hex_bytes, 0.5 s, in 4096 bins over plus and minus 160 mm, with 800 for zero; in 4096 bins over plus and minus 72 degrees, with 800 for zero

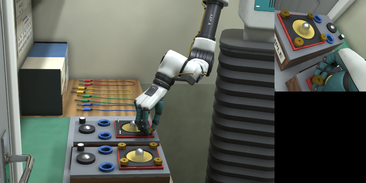R 62 564 1235, 1 100 0, -76 1 -65, 13, tips 15 32 124, 24 61 125, 5 61 124, -10 43 56, -22 42 51. Base. Camera 697, 1 34 94, 100 -4 0

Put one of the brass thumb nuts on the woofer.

7FC8038057FF806DD2FEC800800800800800800800800800800800800800800800800800800
